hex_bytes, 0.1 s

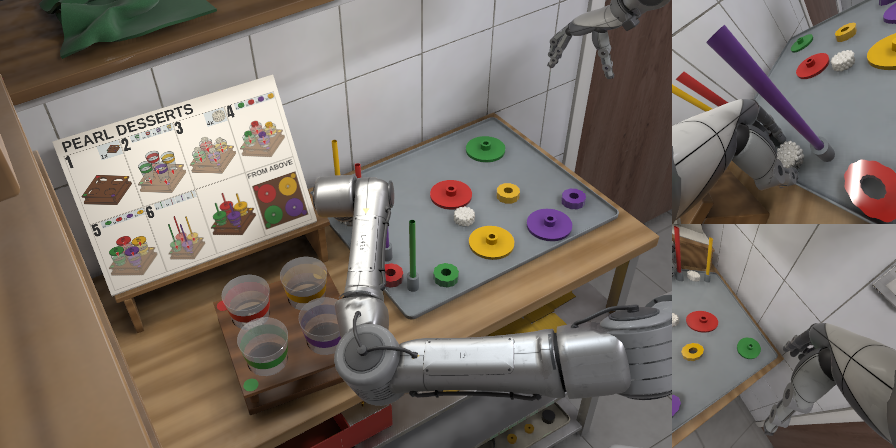R 456 865 1378, 0 100 0, -80 0 60, 104, tips 9 -10 133, 25 112 135, 6 113 135, -11 113 131. L -25 1080 1116, 0 100 0, -28 0 -96, 28, tips 14 -20 134, 16 -81 135, 6 -47 80, -11 -43 71. Base. Camera 1112, -5 68 73, 100 8 0

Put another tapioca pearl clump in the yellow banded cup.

800800800800800800000800800800800800800800800800800800800800800800800800800C0080181E8017FA819801800800800800800800800800800
